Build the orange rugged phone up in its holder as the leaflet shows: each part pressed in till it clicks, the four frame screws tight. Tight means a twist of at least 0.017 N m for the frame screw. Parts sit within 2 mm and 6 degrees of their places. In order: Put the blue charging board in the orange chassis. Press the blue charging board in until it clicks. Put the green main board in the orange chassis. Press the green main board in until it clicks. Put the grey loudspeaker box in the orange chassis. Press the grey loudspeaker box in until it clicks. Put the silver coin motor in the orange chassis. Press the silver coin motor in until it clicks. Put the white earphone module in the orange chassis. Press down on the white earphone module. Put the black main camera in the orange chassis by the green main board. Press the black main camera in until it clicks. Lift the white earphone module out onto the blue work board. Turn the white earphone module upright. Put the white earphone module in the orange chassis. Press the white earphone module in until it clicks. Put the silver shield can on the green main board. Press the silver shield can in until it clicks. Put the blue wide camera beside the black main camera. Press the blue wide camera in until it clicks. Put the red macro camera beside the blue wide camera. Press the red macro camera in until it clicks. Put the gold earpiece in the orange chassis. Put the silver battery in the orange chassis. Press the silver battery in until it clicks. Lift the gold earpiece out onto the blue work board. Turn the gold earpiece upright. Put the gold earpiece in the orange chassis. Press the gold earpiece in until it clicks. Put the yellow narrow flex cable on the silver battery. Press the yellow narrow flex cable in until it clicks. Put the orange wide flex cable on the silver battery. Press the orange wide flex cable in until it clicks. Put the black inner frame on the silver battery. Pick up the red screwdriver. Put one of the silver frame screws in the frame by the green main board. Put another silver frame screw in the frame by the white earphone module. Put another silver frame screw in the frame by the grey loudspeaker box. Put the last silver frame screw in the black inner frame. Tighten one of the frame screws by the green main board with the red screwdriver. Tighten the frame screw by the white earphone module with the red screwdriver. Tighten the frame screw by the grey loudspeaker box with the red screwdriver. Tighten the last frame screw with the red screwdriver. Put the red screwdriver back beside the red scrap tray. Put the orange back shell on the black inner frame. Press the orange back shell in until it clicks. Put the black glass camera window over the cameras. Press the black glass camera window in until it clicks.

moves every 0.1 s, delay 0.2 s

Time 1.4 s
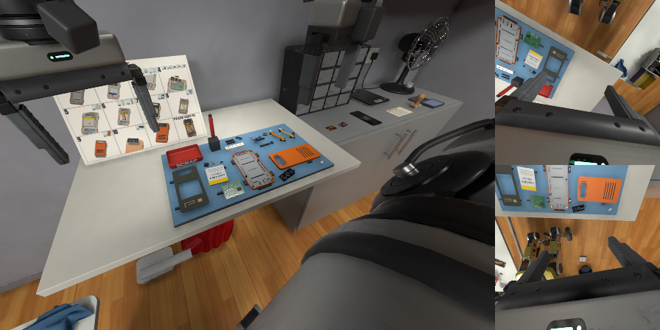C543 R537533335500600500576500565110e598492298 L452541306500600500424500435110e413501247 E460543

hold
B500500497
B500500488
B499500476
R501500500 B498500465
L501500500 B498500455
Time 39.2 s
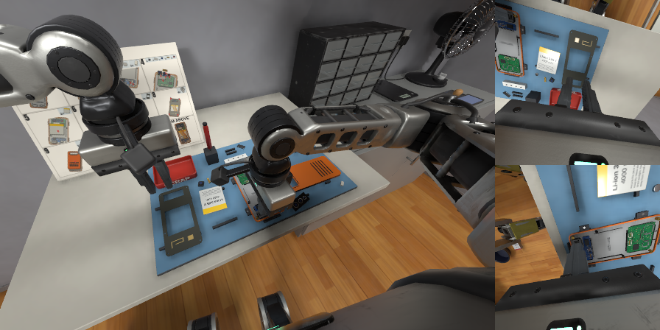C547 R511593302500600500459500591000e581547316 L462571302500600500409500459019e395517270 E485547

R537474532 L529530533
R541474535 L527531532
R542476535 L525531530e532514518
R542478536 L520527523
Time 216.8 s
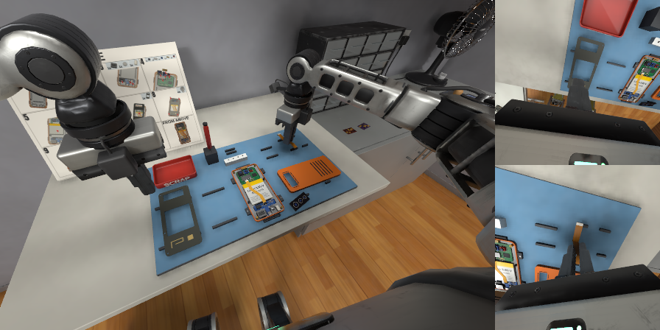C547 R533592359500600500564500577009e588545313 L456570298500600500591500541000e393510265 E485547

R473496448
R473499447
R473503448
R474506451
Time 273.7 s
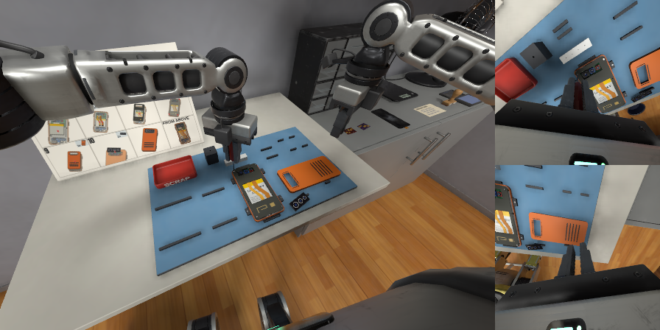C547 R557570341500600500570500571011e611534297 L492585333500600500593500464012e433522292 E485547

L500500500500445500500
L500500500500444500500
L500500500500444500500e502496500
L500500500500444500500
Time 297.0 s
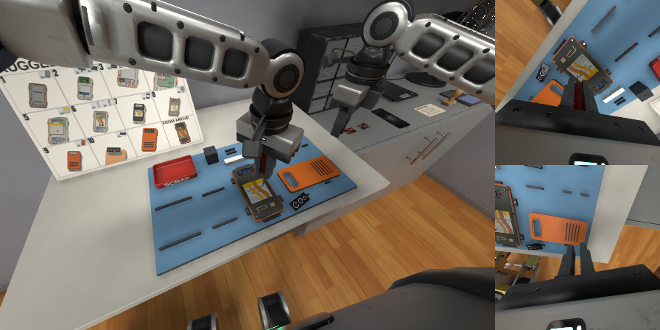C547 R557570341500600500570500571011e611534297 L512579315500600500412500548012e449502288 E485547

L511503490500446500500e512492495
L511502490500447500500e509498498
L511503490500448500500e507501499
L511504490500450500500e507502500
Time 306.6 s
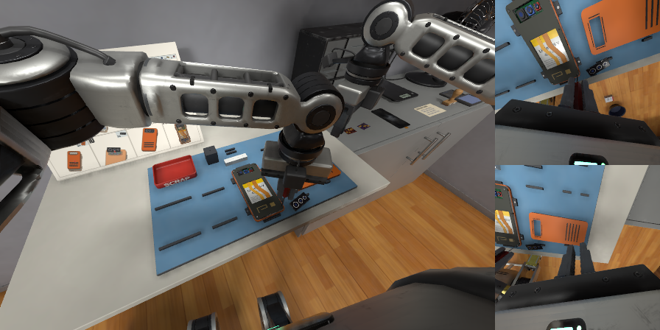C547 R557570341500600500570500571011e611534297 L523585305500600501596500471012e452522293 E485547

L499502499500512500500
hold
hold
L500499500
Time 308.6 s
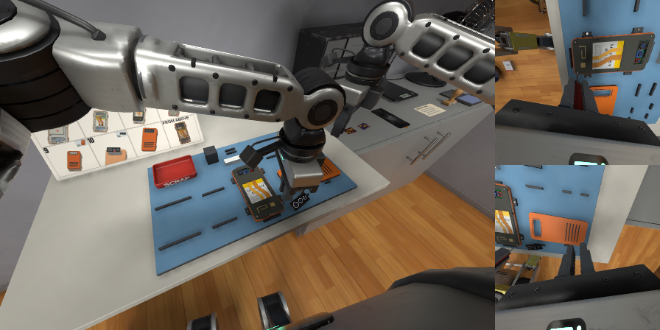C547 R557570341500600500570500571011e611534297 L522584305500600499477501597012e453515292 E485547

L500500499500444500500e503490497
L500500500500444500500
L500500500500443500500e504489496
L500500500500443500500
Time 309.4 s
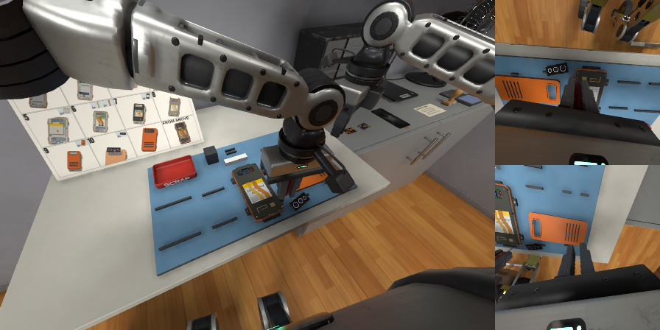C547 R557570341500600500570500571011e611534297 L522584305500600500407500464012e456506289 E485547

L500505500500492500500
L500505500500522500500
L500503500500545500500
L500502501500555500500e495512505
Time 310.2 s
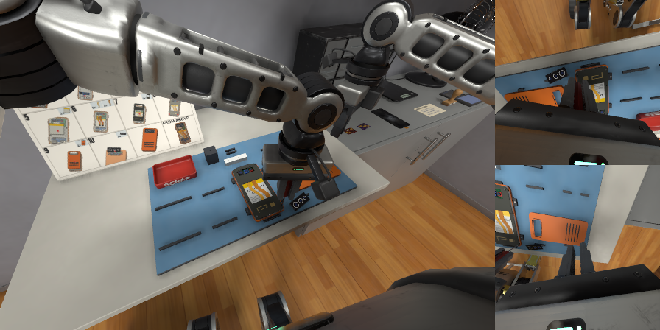C547 R557570341500600500570500571011e611534297 L522585305500600500401500511012e456508290 E485547

L501502501501558499500
L501502501501557500500e498511503
L501502501500557500500
L501502501500557499500e498508502
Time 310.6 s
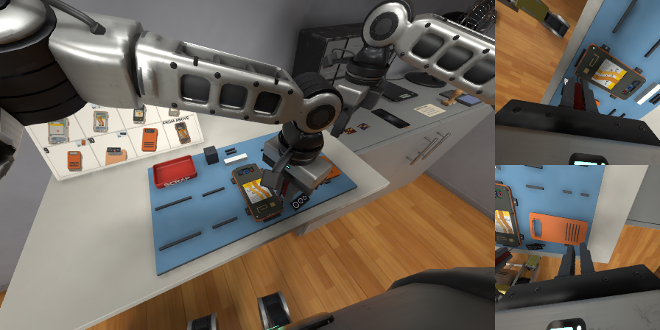C547 R557570341500600500570500571011e611534297 L522585305500600500444500583012e454513291 E485547

L501502500500557499500
L501502500500557499500
L501502500500558499500e498508502
L501502500500558499500
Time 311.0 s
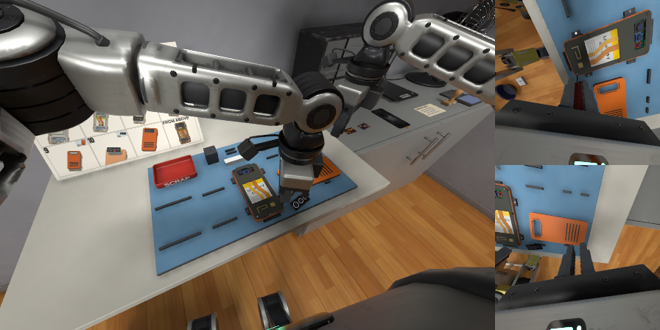C547 R557570341500600500570500571011e611534297 L522585305499600500525500597012e453516292 E485547

L501502499500557500500
L501502499500557500500e500506501
L501502499499558500500
L501502499499557500500
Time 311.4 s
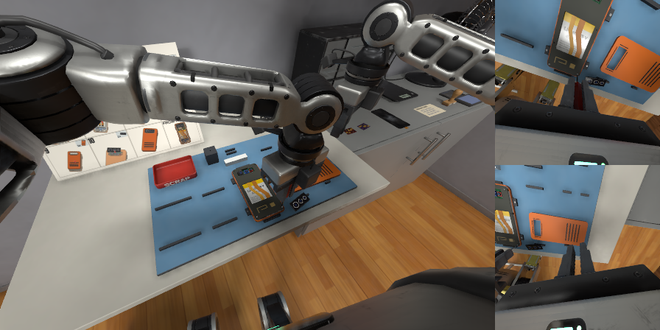C547 R557570341500600500570500571011e611534297 L522585305499600501589500545012e452519293 E485547

L500502499499557500500e499506501
L500502499499558500500
L500502499499554500500
L500502499499533500500
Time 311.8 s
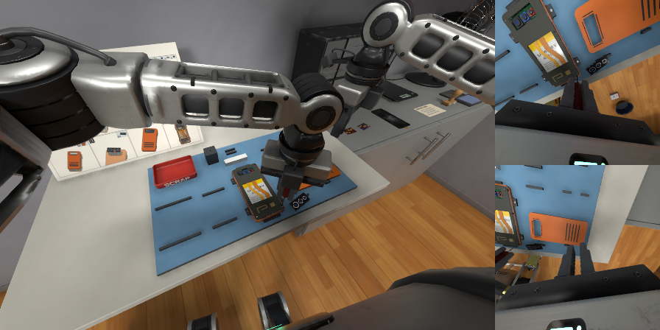C547 R557570341500600500570500571011e611534297 L523586305500600501592500461012e452522293 E485547

L499502499500512500500
hold
hold
L500499500
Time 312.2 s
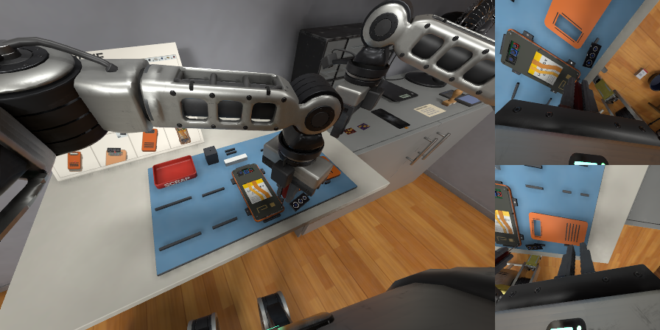C547 R557570341500600500570500571011e611534297 L523586305500600501570500428012e451523293 E485547

L500496500499496500500e500494499
L500496500499477500500
L500498500500455500500
L500499500500445500500e500493499
L500500500500444500500
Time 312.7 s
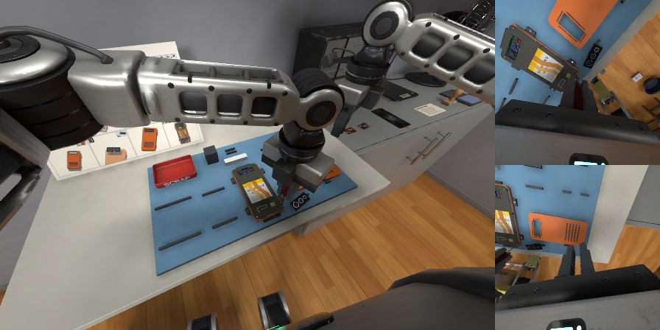C547 R557570341500600500570500571011e611534297 L523584305500600500580500439012e452521293 E485547

L500500500500444500500
L500500500500444500500e502494499
L500500500500444500500
L500500500500443500500
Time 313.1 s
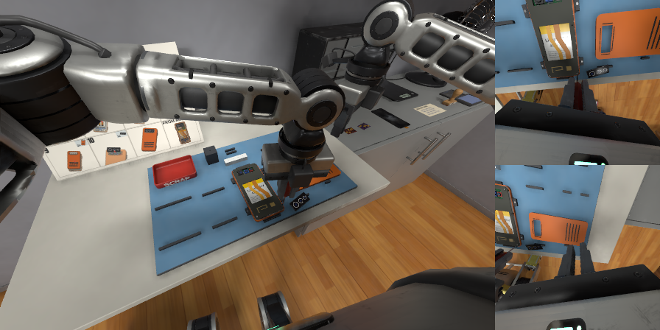C547 R557570341500600500570500571011e611534297 L523584305500600500598500519012e452519293 E485547

L500500500499443500500e502491498
L500500500499444500500
L500500500500444500500
L500500500500444500500
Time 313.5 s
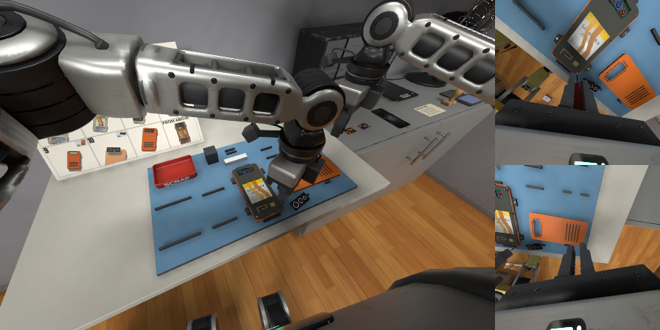C547 R557570341500600500570500571011e611534297 L523584305500600500550500587012e453516292 E485547

L500499499500444500500e502491498
L500499500500443500500
L500500500500443500500e503489497
L500500500500444500500
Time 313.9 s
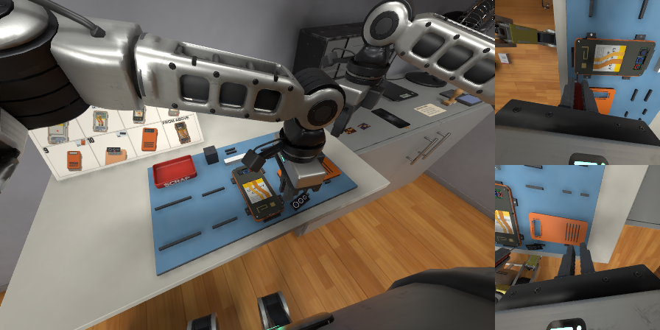C547 R557570341500600500570500571011e611534297 L523584305500600500468500595012e454513291 E485547

L500500500500444500500e503489496
L500500500500443500500
L500500500500443500500e504489496
L500500500500444500500
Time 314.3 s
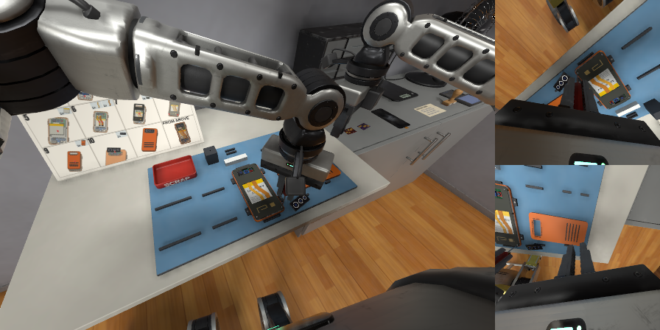C547 R557570341500600500570500571011e611534297 L523584305500600500407500538012e455509290 E485547

L500500500500444500500e505486494
L500500500500447499500
L500503500500467500500
L500506500500493500500
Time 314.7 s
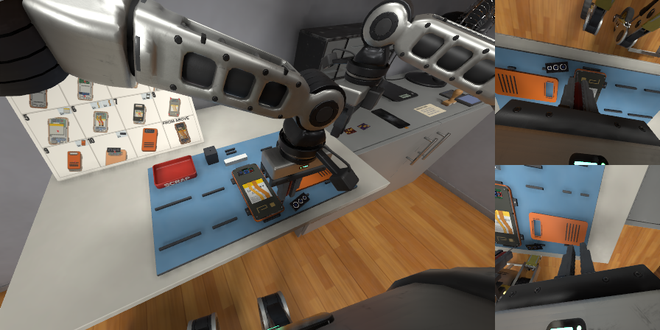C547 R557570341500600500570500571011e611534297 L523584305500600500411500454012e457504288 E485547

L500505500500522500500
L500503500500545500500e495510504
L500502501500555500500
L500502501500557500500e494512505
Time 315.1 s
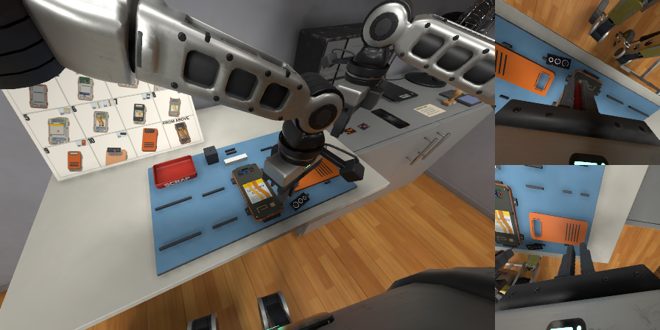C547 R557570341500600500570500571011e611534297 L523586305500600500419500442012e458504288 E485547

L500502501500557499500
L500502501500557499500
L500502501501558499500e496509503
L501502501501558500500
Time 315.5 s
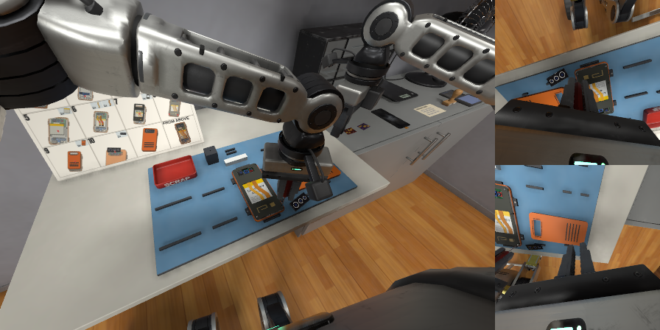C547 R557570341500600500570500571011e611534297 L522586305500600499402500521012e456509290 E485547

L501502501500557500500
L501502501500557499500e497511503
L501502501500557499500
L501502500500557499500
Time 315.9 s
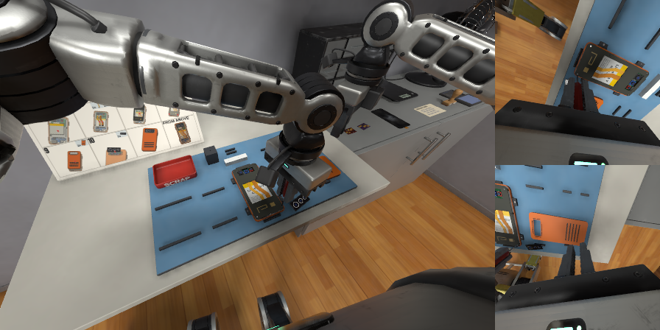C547 R557570341500600500570500571011e611534297 L522585305499600500452500588012e454513291 E485547

L501502500500558499500e498508502
L501502500500558499500
L501502500500557500500
L501502499500557500500e498506501
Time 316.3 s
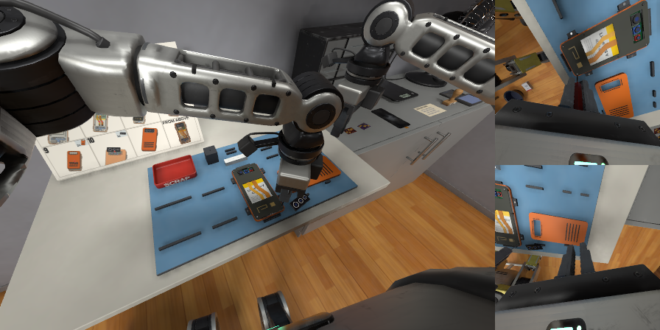C547 R557570341500600500570500571011e611534297 L522585305499600500535500594012e453516292 E485547

L501502499499557499500
L501502499499558500500
L501502499499558500500e499506501
L500502499499557500500
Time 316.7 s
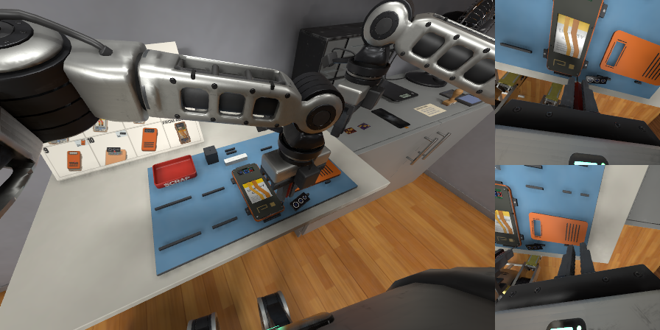C547 R557570341500600500570500571011e611534297 L522585305500600501594500535012e452519293 E485547

L500502499499557500500
L500502499500553500500e499506501
L499502499500534500500
hold
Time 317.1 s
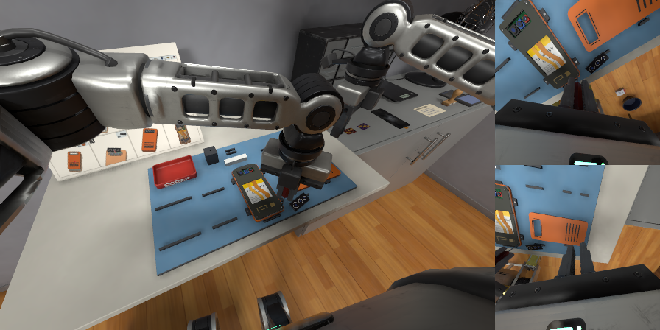C547 R557570341500600500570500571011e611534297 L523586305500600501588501452012e452522293 E485547

hold
hold
L499499500
L499496500499497500500
L500496500499477500500
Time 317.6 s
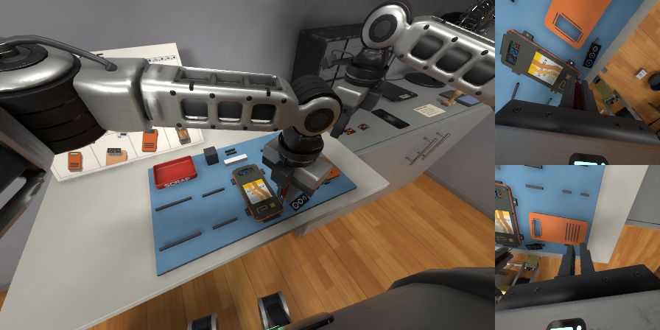C547 R557571341500600500570500571011e611534297 L523586305500600501570500428012e452523293 E485547

L500498500500455500500e502493499
L500499500500445500500
L500500500500444500500
L500500500500444500500e502494499
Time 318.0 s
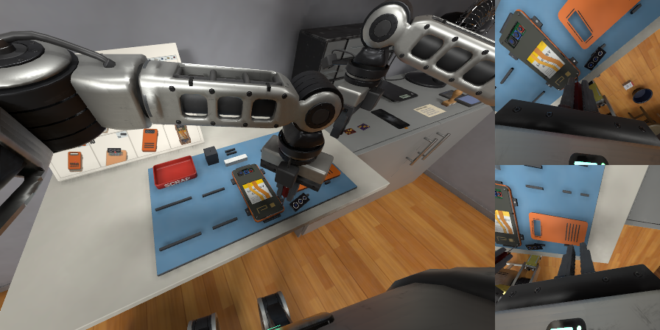C547 R557570341500600500570500571011e611534297 L523585305500600500590500456012e452521293 E485547

L500500500500444500500
L500500499500443500500e501491498
L500500500500443500500
L500499500499444500500
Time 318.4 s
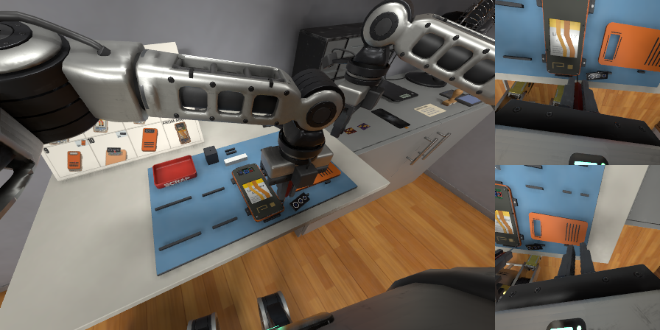C547 R557570341500600500570500571011e611534297 L522584305500600500592500539012e452519292 E485547

L500500500499444500500e502491498
L500500500500443500500
L500500500500443500500
L500500500500444500500
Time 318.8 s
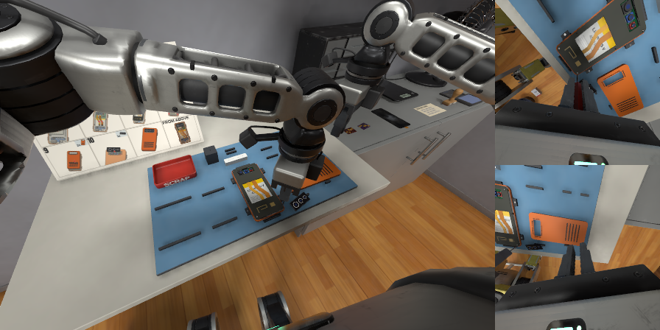C547 R557570341500600500570500571011e611534297 L522584305500600500531500595012e453515292 E485547

L500500500500444500500e503489497
L500500500500444500500
L500500500500444500500
L500500500500443500500e504489496
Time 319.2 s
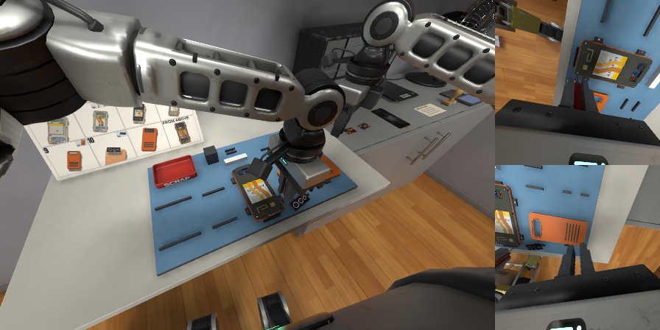C547 R557570341500600500570500571011e611534297 L523584305500600500448500585012e454511291 E485547

L500500500500443500500
L500499500500444500500
L500499500500444500500e505487495
L500500500500444499500
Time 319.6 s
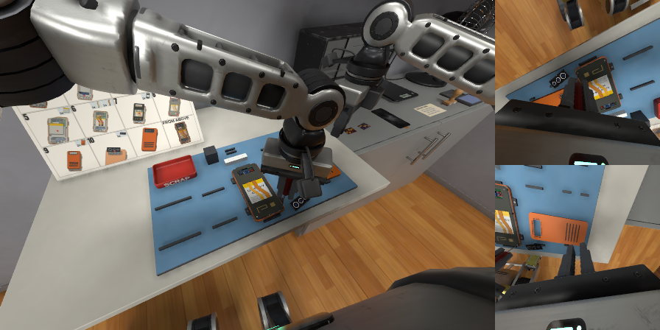C547 R557570341500600500570500571011e611534297 L523584305500600500401500517012e456507289 E485547

L500501500500447500500
L500503500500467500500e506493496
L500505500500493500500
L500504500500522500500
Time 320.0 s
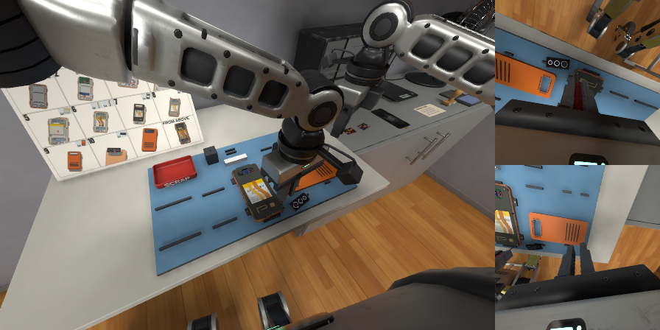C547 R557570341500600500570500571011e611534297 L522585305500600500421500438012e458502287 E485547

L500503500500545500500
L500503501500555500500e494513506
L500502501500557500500
L500502501500557500500
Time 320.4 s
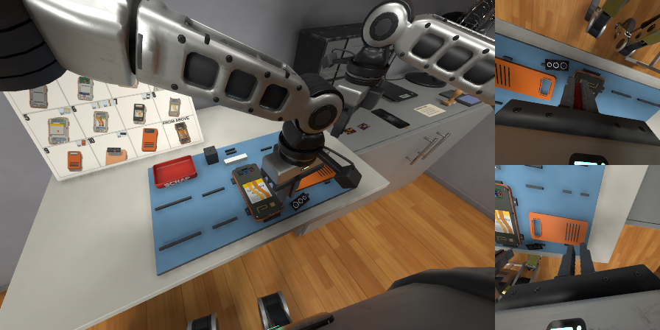C547 R557570341500600500570500571011e611534297 L523586305500600500409500459012e457504288 E485547

L500502501500557499500e495511504
L500502501500557499500
L501502501501557499500
L501502501501557500500e498511503
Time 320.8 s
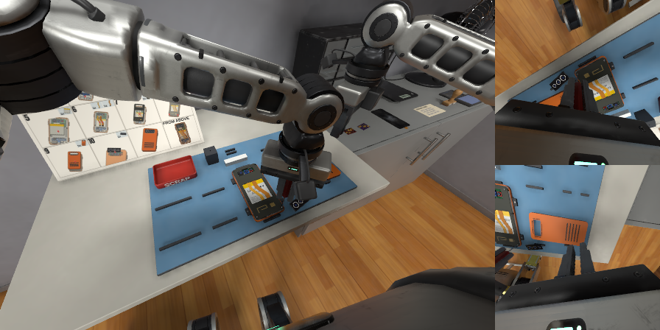C547 R557570341500600500570500571011e611534297 L522586305500600499409500542012e455509290 E485547

L501502501500557499500
L501502501500557499500e498508502
L501502500500557499500
L501502500500557500500
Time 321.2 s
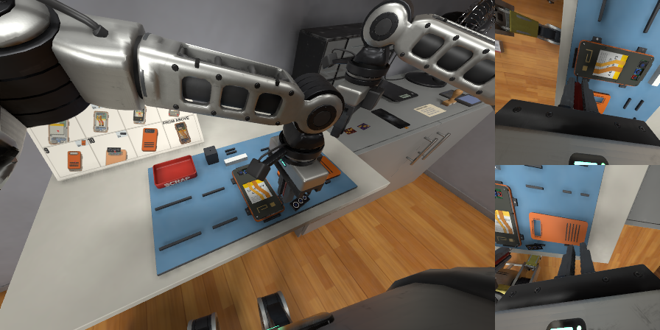C547 R557570341500600500570500571011e611534297 L522586305499600500472500596012e454514292 E485547

L501502500500557500500e499508502
L501502500500557499500
L501502499500557499500
L501502499499557500500e499507501
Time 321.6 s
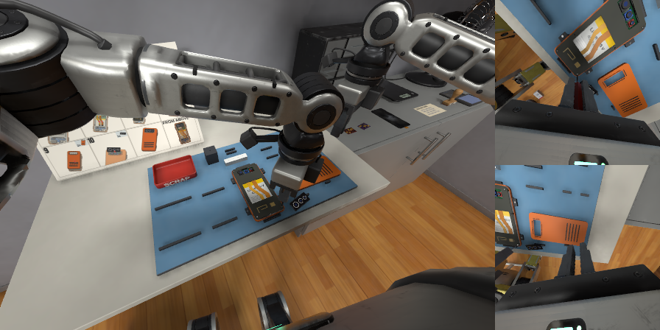C547 R557570341500600500570500571011e611534297 L522586305499600500554500584012e453517292 E485547

L501502499499558500500
L501502499499558500500
L500502499499557500500e499507501
L500502499500557500500
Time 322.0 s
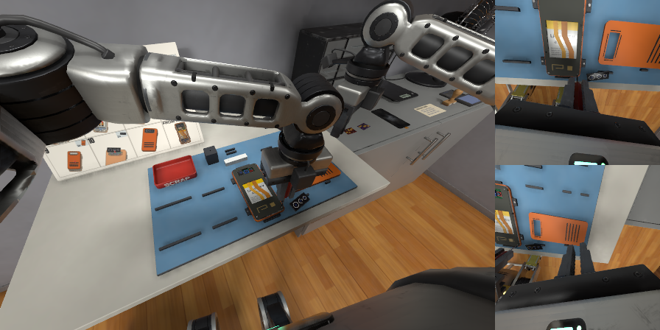C547 R557570341500600500570500571011e611534297 L522586305499600501599500514012e452520293 E485547

L500502499500553500500e498503500
L500502499499533500500
L499502499499512500500
hold
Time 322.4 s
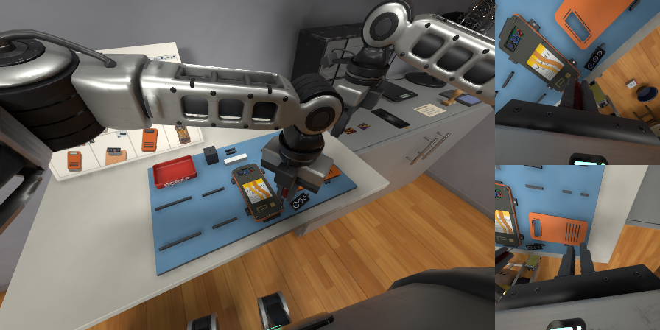C547 R557570341500600500570500571011e611534297 L523585305500600501577501436012e452521293 E485547

hold
L500499499
L500496499499496501500
L500496500500477500500
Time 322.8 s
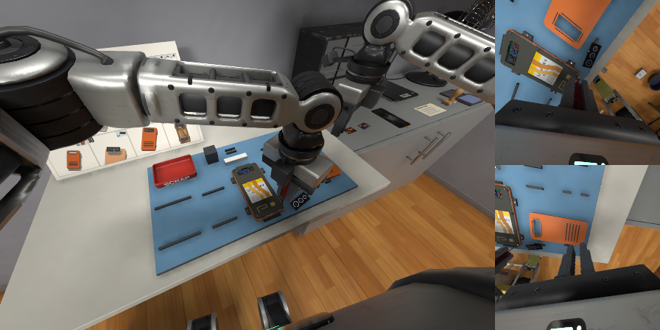C547 R557569341500600500570500571011e611533297 L523585305501600501570500428012e451521293 E485547

L500498500500455500500
L499500500500445500500e500492499
L500500500500444500500
L500499500500444500500
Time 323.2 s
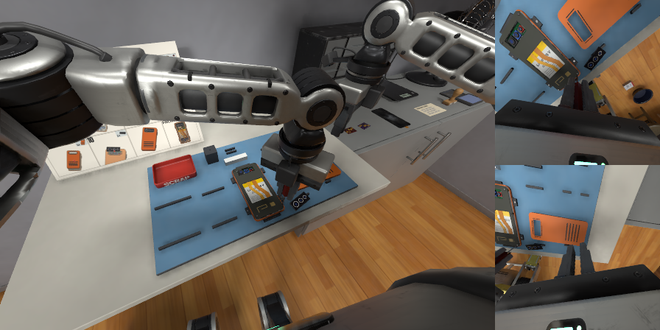C547 R557569341500600500570500571011e611533297 L523584305500600500590500456012e452521293 E485547

L500500500500444500500e502494499
L500500500500444500500
L500500500500443500500
L500500500500443500500e502491498
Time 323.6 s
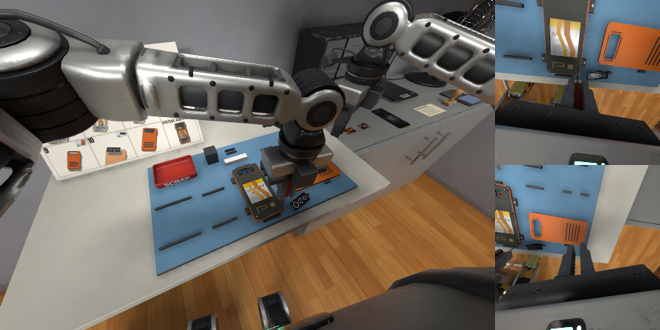C547 R557570341500600500570500571011e611534297 L522584305500600500592500539012e452518292 E485547

L500500500500444500500
L500500500500444500500
L500500500500443500500e502492498
L500500500500443500500
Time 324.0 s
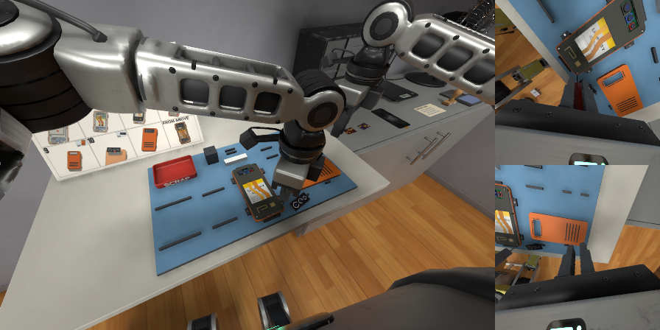C547 R557570341500600500570500571011e611534297 L522584305499600500531500595012e453515292 E485547

L500500500500444499500e502489497
L500500500500444499500
L500499500499444500500
L500499500500444500500e505489496
